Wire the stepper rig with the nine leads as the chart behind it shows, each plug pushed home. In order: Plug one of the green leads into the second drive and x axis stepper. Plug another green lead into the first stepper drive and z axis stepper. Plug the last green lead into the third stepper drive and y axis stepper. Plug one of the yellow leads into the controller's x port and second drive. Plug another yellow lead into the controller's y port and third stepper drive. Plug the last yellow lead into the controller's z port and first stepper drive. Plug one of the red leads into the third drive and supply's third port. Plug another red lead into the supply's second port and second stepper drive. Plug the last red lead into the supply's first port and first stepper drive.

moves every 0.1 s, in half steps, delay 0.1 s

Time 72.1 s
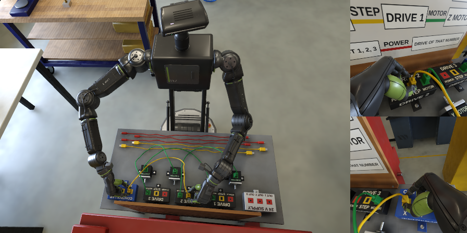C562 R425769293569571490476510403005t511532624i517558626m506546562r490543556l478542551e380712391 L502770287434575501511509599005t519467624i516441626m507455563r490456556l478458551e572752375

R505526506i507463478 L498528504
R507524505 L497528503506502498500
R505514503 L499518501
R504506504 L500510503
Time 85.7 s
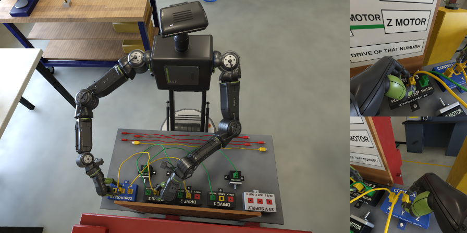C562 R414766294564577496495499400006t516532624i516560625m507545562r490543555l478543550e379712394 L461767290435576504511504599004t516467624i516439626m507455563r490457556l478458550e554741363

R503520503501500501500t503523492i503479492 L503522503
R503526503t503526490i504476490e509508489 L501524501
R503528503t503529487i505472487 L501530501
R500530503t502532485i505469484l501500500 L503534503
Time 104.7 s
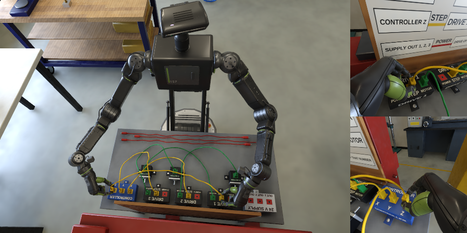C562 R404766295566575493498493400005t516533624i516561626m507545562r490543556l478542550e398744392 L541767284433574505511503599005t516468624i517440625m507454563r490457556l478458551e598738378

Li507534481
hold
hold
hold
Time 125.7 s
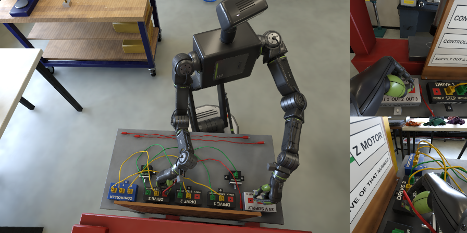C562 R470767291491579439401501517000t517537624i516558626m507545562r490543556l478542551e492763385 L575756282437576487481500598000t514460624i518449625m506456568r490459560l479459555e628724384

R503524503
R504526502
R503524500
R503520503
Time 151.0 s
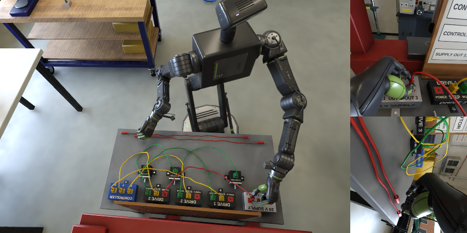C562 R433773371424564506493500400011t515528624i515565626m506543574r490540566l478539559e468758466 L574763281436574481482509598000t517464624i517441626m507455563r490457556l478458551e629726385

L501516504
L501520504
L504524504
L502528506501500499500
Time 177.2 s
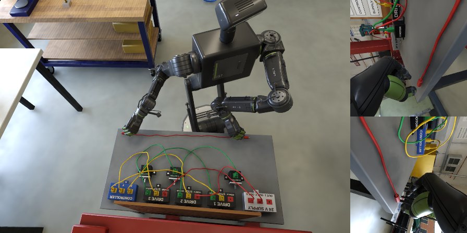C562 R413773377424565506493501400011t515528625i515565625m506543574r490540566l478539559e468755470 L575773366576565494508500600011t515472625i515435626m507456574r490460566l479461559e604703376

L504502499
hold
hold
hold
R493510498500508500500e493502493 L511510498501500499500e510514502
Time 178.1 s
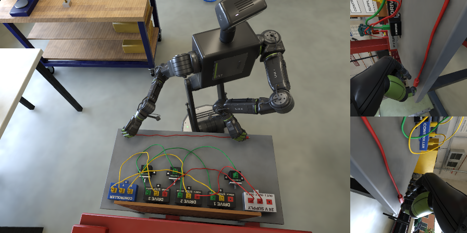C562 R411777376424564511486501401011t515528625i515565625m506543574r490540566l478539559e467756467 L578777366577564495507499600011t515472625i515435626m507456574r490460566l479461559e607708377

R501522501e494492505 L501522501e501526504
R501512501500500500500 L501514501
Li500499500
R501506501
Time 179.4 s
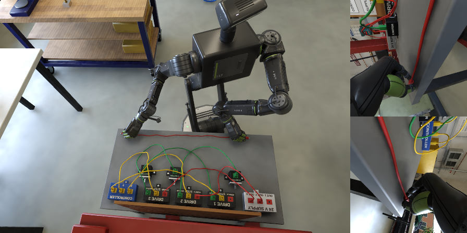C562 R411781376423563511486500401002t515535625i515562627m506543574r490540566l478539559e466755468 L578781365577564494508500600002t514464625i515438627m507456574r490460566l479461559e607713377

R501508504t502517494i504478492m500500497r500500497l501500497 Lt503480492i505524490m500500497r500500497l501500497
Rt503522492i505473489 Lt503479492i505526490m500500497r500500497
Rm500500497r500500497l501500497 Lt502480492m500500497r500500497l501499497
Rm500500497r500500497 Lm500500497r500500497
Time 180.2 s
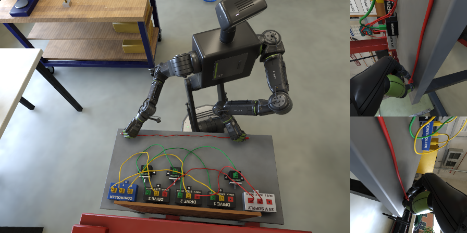C562 R410781375423563511486499401000t515537624i515560627m507544568r490540560l479540554e466755468 L578781365577563494507500600000t515462624i515439626m507456567r490460560l479460554e608713377

R513454494498506494500 L503472503503500503500e503470495
R530432474486512491500m500500497r500501498 L500450500501498510500t501482493i504521492m500500497l500499498e519460494
R548428458478518484500t501515495i503480493r500501498l500501499 L501438499500496518500t500489496i502515495r500499499e537458497
R557428450477522483500t501509497i502486496m500501498 L503436497500496524500t500490497i502513496m500499498l500499499e544464501
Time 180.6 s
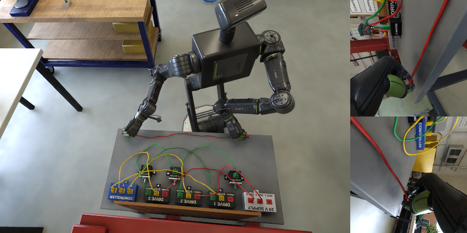C562 R413773373427567512481496402000t515537624i516559627m507544565r490541558l479539552e464757464 L578776365575566495507500600000t514462624i516440626m507456564r490459557l478459552e609707376

R557428447476522481500t501511496i503485495r499501499l500501499 L502434496500496527500t501489496r499498499e546464504
R554428447476522481500m500501499r499502499l500501499 L500434494497496527500e542446503
R556430448476522481500i502487495 L500436494497496527500i502512496e535424506
R561434449476524481500i501488496l500501500 L501438492498496525500e536424511
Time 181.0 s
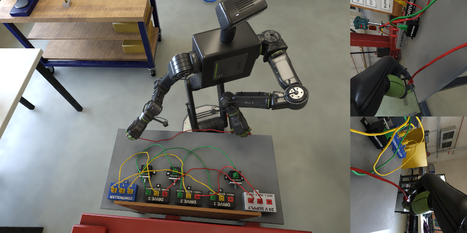C562 R424760363437577509466484407002t515535625i516559627m507545563r490542556l478541551e464766443 L577764365562578496505501600001t513463624i516440626m507455562r490458556l478458551e620697377

R568438448474524483500 L504440486500496527500t501488496i502513495e547444517
R577452448477520483500 L508448479500496527500t501489496i502512496
R584466447478518484500t502514495i502485495e562508389 L510456469498496528500
R588480449480518486500t502516495i503483494e608514402 L514464456497496527500
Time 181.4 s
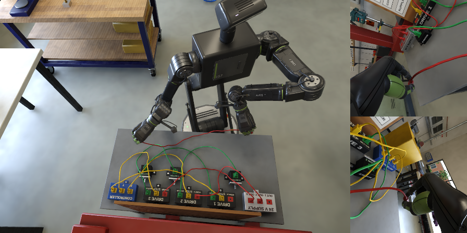C562 R441746350451587502446472420002t515535625i516559626m507545563r490543556l478542551e468768415 L577750361544590497501503600001t513464624i516440626m507455562r490457556l478458551e630685381

R592488450482516486500t502514496i502485495e627510423 L518470444497498527500
R597490449482516486500t502512497i502487496e616498441 L521480436498498525500
R596490452481516487500t502514495i502485495e593492455 L521488430498496525500t502487496e547526523
R594492452481516487500t502513496i502486496e577488464 L522492428498496525500t502485495i501515495
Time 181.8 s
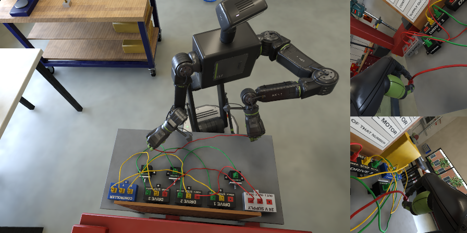C562 R458744339460591496435468431002t515535625i516559626m507545563r490543556l478542551e492770398 L579744351527596496499504600001t513464624i517440626m507455562r490457556l478458551e642685386

R592494450480516486500t503515495i503484495e571484469 L522492428497496524500t503483494i502517494
R594494452481516485500t502517494i503482493e571480472 L522490428497496524500t503481493i503519493
R594492452481516485500t503519493i504480492e553478469 L522492428497498524500t503479493i503521492
R594492452480516486500t503522492i504478491e526474463 L523494429497498524500t503477491i503523490
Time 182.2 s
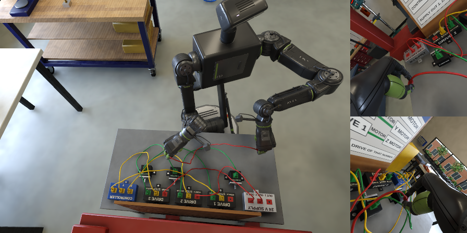C562 R482742326469594486422467447001t515536625i516559627m507545563r490543556l478542551e508766391 L583743332507600496494504600001t513463624i517440626m507455562r490457556l478458551e649690390

R594494452480516486500t503524491i504476490e521472460 L520492429496496525500t504478491
R594494452481516485500e535470464 L519492427496496525500i504523491
R594494452481516485500t506522491e551466471 L519492427497496524500
R594492452481516485500e557462474 L520494429497496524500
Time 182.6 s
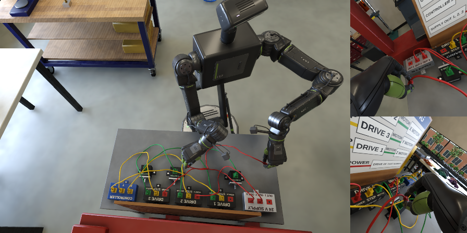C562 R503741315476594476413468462001t513536625i515558626m507545563r490543556l478542551e515761383 L587741316489599494491505599000t512463624i517440626m507455562r490457556l478458551e652694391

R594492452481516485500e555460475 L520494429497496524500
R594494452481516485500e553456475 L520494429498498525500t508479492
R594494452480514486500e548450473 L517494429498498525500t510480493
R592494453480514486500e544446472 L517500432496496525500t512481493
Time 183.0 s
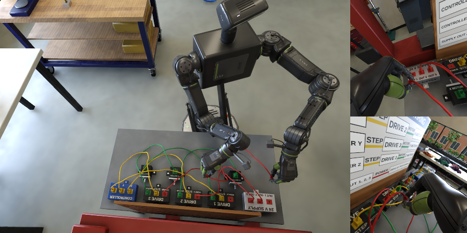C562 R524740303482592466406473478001t516536625i516558626m507545563r490543556l478542551e527752377 L592740299471595494488503599000t508460623i520442626m507455562r490457556l478458551e649698389

R591496452481516485500e540438467 L514508437496496525500
R582508454478518482500e529440466 L510522448497496527500
R571522459476520481500e517448471 L505532461498496528500t512480492
R543542467474520480500t501523491i504477490e505470482 L503544473497496527500
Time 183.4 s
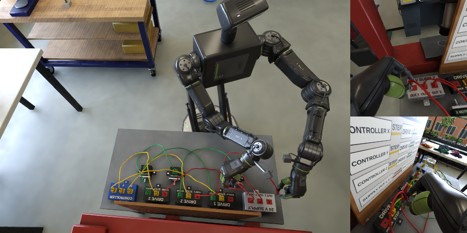C562 R544740292486588454402481493001t517536625i516558626m507545563r490543556l478542551e535739371 L595742285453588491485502599000t509461623i520441626m507455562r490457556l478458551e642704385

R520558477474520480500e494492490 L498550483497496524500t513483494i499519492
R502568485477520480500e485506495 L498550491497496518500t512489497i497513495
R494572490480518483500e483510496 L497548497498496513500t510491498i497511496
R493562495488510489500t505522491i499476490e485508498 L497538500
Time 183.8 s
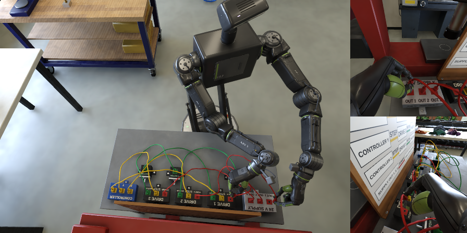C562 R551751285489579440401494511000t514536624i521558627m507545563r490543556l478542551e535736368 L595752280438578489483500598000t513462624i518440626m507455562r490457556l478458551e637714385

R497548500t508523491e489504496 L497528503t502488496i501511497
R497528503499500499500e495502497 L498514504t500488496
R498508504t510516494i500482493
Rt508511497i499488496
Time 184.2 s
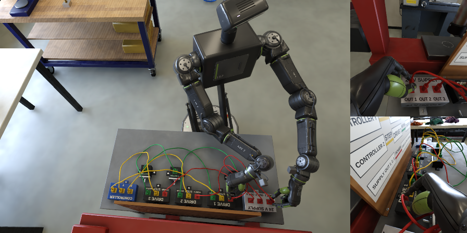C562 R550762284489576436401500516000t512537624i518558627m507545563r490543556l478542551e532738368 L595759279436576488481500598001t518463625i515440626m507455562r490457556l478458551e635718385

L498498504t499489496i502512496
Rt499512496i503486495
hold
L497496505
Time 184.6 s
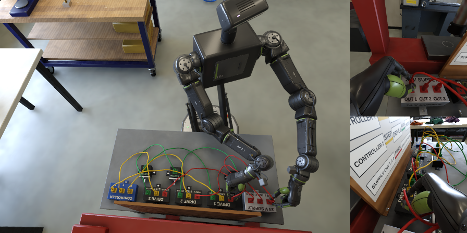C562 R550762284489576436401500516002t519535625i516558627m507545563r490543556l478542551e532739368 L595759279437576488481501598001t517464625i515440626m507455562r490457556l478458551e635718385

R496496504 L495496507t499488496
L495496507
hold
L498496504
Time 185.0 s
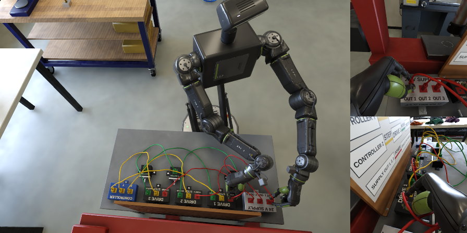C562 R550762284489576436401500516002t515535625i517558626m507545563r490543556l478542551e531739368 L594759280437576488481501598001t515463624i515440626m507455562r490457556l478458551e635718385

hold
R499500501501500499500 L498498504
R496508501506500495500 L498504504497500500500
R494512502506500492500e494494490 L498510504494500500500
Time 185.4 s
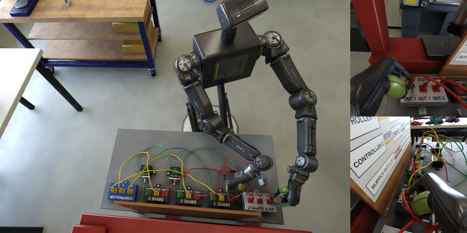C562 R550763284490577437401500516002t515535625i517558626m507545563r490543556l478542551e532739368 L594759280437576488481500598001t514463624i515440626m507455562r490457556l478458551e635718385

R494512502e491494490 L498510504
R496508501501500499500e496494493 L498506504
R497504503 Lt500488496
hold
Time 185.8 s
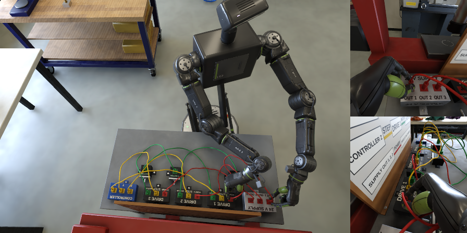C562 R550765284492579439401503516002t515535625i517558626m507545563r490543556l478542551e530738367 L594762280437576486481503598001t515463624i515440626m507455562r490457556l478458551e635720386

hold
hold
Rt501515495i501484494
Rt501517494i502482493
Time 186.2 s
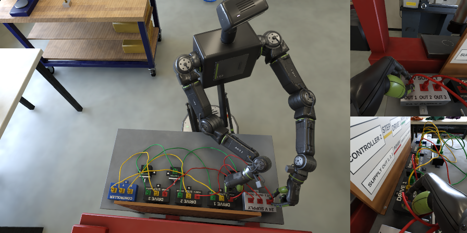C562 R550766284492579439401503516002t515534625i517558626m507545563r490543556l478542551e530739367 L595762280437576486481503598001t514463624i515440626m507455562r490457556l478458551e635720386

Rt502520493i503480492
R499502501t502523492i504477491 L499500501t499488496
R499504501t502524491i504475490 L499504501
R499506501e496492493 L497508503t499486495i502514495
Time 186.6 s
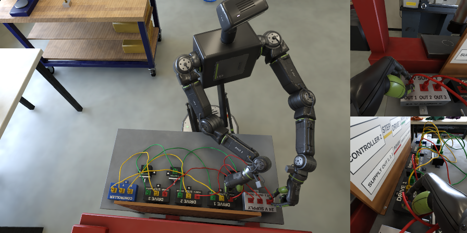C562 R550766284492579439401503516002t515535625i516557626m507545563r490543556l478542551e530739367 L595762280437576486481503598001t514463624i515440626m507455562r490457556l478458551e635720386

R497506503t502524491i503475489e493492493 L497510503t500484494i503516494
R497506503e498494494 Lt500482493i503518493
R499506501 Lt500480492i504520492
Lt500478491i504522491
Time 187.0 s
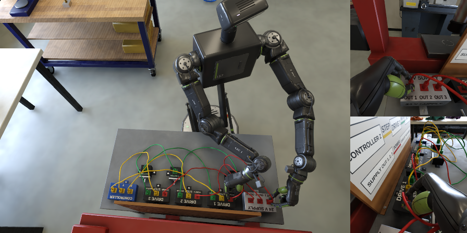C562 R550766284492579439401503516001t515535625i517557627m507545563r490543556l478542551e529738366 L594762280436576486481503598001t514463624i516440626m507455562r490457556l478458551e634720385

Li503523491
Li501522491
hold
hold
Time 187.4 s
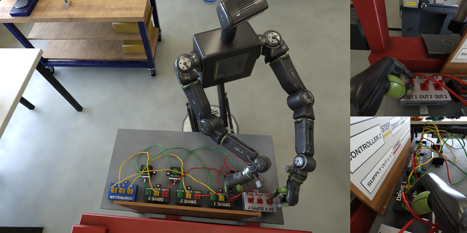C562 R550766285492579439401503516001t515535625i517557627m507545563r490543556l478542551e528738366 L595763280436576486481503598000t514462624i519440626m507455562r490457556l478458551e634720385

hold
Rt503528489i504472487 Lt503475489i504526489
Rt503530487i504470485 L497508503t504472487i505528487
R499508501t503531487 L498510504
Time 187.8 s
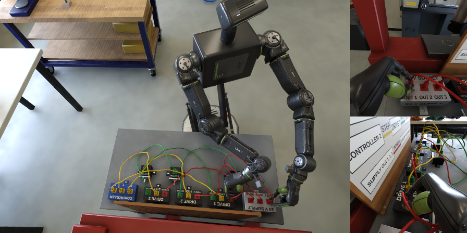C562 R550766284492579439401503516001t515535625i517557627m507545563r490543556l478542551e528738366 L594763280436576486481503598000t512462624i517440626m507455562r490457556l478458551e634720385

R499512501i505469485 L498514504i504529486
R499516501e496496496 L498518504
R499518501e495496494 L498522504
R499522501e497498497 L498526504
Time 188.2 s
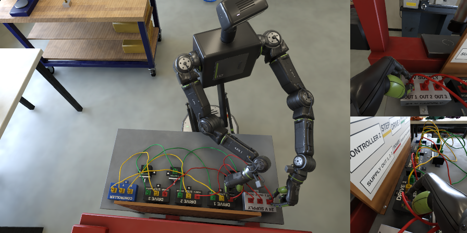C562 R550767284492578439401503516001t515535625i517557627m507545563r490543556l478542551e528737365 L595763280436576485481503598000t513462623i516440626m507455562r490457556l478458551e634721386

R499524501e499500499 L498528504
R497526500504500499500e499500499 L500532503
R499522499e497498497 L500528503
R499522501e497500497 Lt505473488i505530486
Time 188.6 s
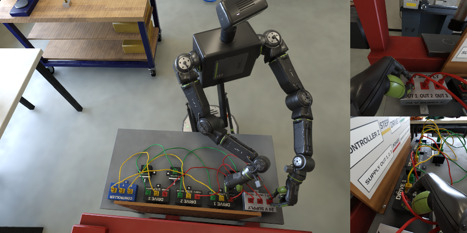C562 R550768285492578438401503516001t516535625i517557627m507545563r490543556l478542551e527737364 L595765280436575485481504598000t513462623i517440626m507455562r490457556l478458551e633722385

R501520501e499500499 L500524506
R499512499e496496496 L498516504
R496504498e495496494 L499508501
R496504498e496496496 L499506501
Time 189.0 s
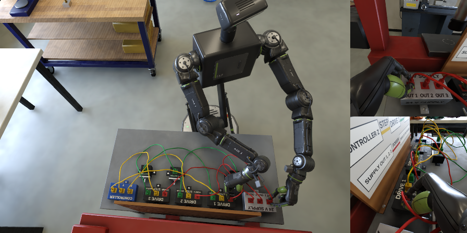C562 R550768285492578438401503516001t517536625i517557627m507545563r490543556l478542551e526736363 L595765280436575484481504598000t514461623i516440626m507455562r490457556l478458551e634722386

R497504500
hold
hold
R497502500t502527488i505472486m500500501r500500501 L498502504t502486495i503516494
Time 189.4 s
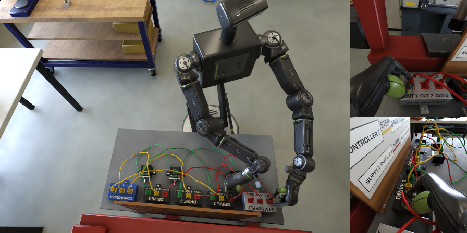C562 R550768285492579439401503516001t516536625i516557627m507545563r490543556l478542551e525735363 L595765280436576485482503598000t514462624i516440626m507455562r490457556l478458551e634721386

R497498500t500514494i502485493m500500502r500499502l500500502 L498498504t500501500i500501500
Rt499499499i500502498m500500506r500499505l501497505 L497496503t500502500i499498500
R499498501t499493500i499508499m500499506r500498505l501497507 Lt500504500i499496500
Rt499493500i499508499r500499504 Lt500507500i499494499m500500502r500501502l500501501
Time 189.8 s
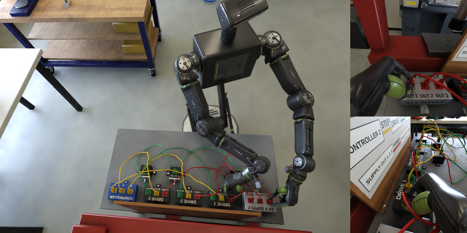C562 R550768284492579440401503516002t516534624i516558626m507545566r490542558l478541553e525735363 L595764280437576486481503598002t514464624i516438626m507455562r490457556l478458551e634721386

R497492505t500493500m499500502l500500504e498494494 L500494506t501508500i499496499m500503504r501503503l501503503
R500476518t500498500i500502500m499500502r500500502e485492489 L508484506t501505500i500499499m500501505r500502506l500501504
R505456530i500500501m500500502r500500502e494506502 L517474507i500501500m499501507r500501504l500501503
R503452527500498500500t500501500m500500502r500500502e526532533 L516474510m499500506l501501505
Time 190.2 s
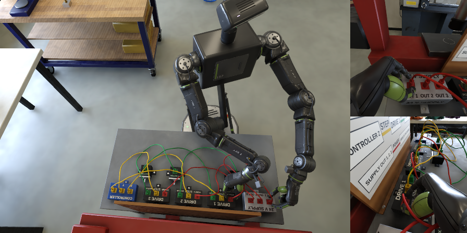C562 R550766286493579440401503516013t515527624i515566625m506544570r490541563l478539559e523735362 L595764280437576486481503598011t514471624i515434625m507457566r490460559l478460553e636721386

R496458522t500501500m500500502r500500502l501500500e541538544 L514478509m499499504r500500502
R487464519500500503500m500500502e535526536 L512480508t500500501m500500502r500500502l501500504
R488464516500498503500r500499501e529516527 L509480508m500500502r500500502l500500502
R486458518500496503500m500500501e529512527 L509478508m500500502r500500502
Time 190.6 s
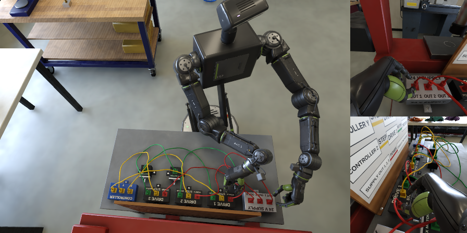C562 R549757291493580440401503515012t515528624i515566626m506544573r490541565l479539560e528742369 L599759281437576486481503598012t515472624i515434626m506456572r490460563l479461558e639719387

R478438527501490504500e529516533 L518464514m500500502r500500502
R468424536504482507500e522520531 L524446519500500497500r500500502
R462432539506474510500e503524524 L530440525
R463452533508468512500e484524515 L529440530502500496500
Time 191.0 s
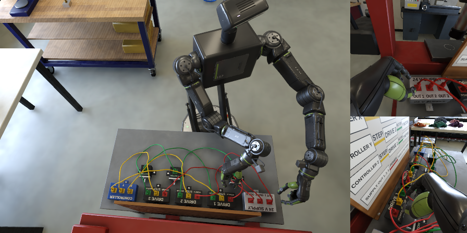C562 R546747295496580441400501509011t515528624i515566626m506544574r490540566l479539560e534746376 L602753283437576486481503598011t514472625i515434626m506457574r490460565l478461560e645715390

R464468529509466513500e473524508 L530446534503500492500
R467478526509464513500e468524507 L533454540504500489500
R469482525508464512500 L535464546504498486500
R472482525509466510500 L537470550504498483500
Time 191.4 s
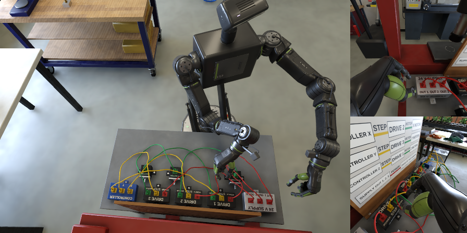C562 R538737303504584447402492481011t515528624i515566626m506544574r490540566l479539560e528752378 L611741290442580487481503598011t514472625i515434626m506457574r490460566l479461560e655709395

R472484525509466510500 L535474555505500482500
R470484524509466510500e474514504 L535476555505500482500
R470486524509466510500e481512506 L534476553505498482500
R473484524509466510500e483510505 L532478549507498483500
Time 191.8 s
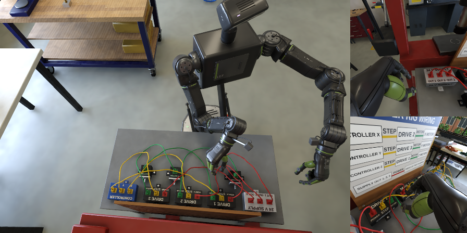C562 R533734308510588454412487455011t515528624i515566626m506544574r490540566l479539560e522756379 L620736302453587488480502598011t514472625i515434626m506457574r490460566l479461560e664703403

R475486523506470510500e487508503 L526484541505498488500
R478490517505476509500e496506504 L518486529502500490500
R487494509
L500496506
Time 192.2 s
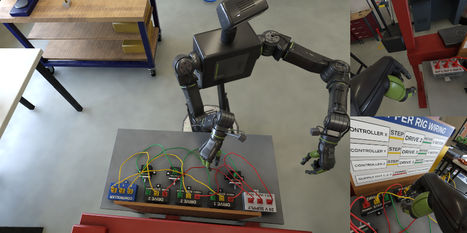C562 R528732313512592462425483436011t515528624i515566626m506544574r490540566l479539560e519758380 L626732310462592490478501598011t514472625i515434626m506457574r490460566l479461560e669700409

R499498501500500500500
hold
hold
hold
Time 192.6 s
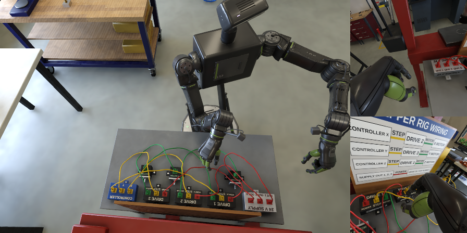C562 R528731313512592462426483435011t515528624i515566626m506544574r490540566l479539560e519758380 L627732311463592491479501598011t514472625i515434626m506457574r490460566l479461560e670699410

L497496500
hold
hold
L496496501
hold
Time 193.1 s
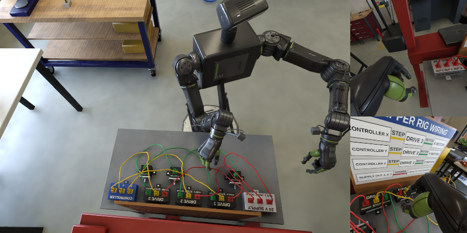C562 R528731313512592462426483435011t515528624i515566626m506544574r490540566l479539560e519758380 L627732311463592491479501598011t514472625i515434626m506457574r490460566l479461560e670699409

hold
hold
hold
hold
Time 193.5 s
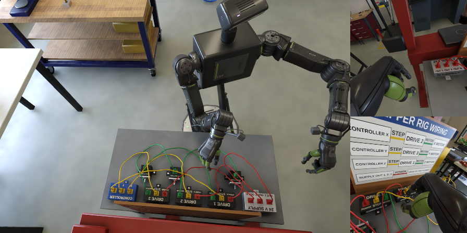C562 R528731313512592462426483435011t515528624i515566626m506544574r490540566l479539560e519758380 L626732311463592491479501598011t514472625i515434626m506457574r490460566l479461560e669699409

hold
hold
hold
hold
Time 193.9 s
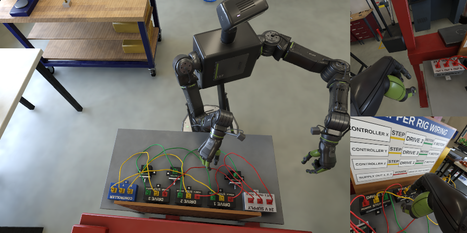C562 R528731313512592462426483435011t515528624i515566626m506544574r490540566l479539560e519758380 L626732311463592491479501598011t514472625i515434626m506457574r490460566l479461560e669699409

done
